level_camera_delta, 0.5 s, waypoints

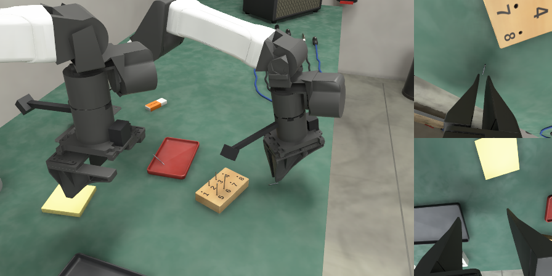R -204 408 476, 1 100 -4, 26 3 96, 75. L 143 498 590, 23 97 6, -28 1 96, 13. Camera 523, 0 57 82, 100 -1 0

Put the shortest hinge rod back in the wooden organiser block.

R500500500500500500500 L500512500499498501499
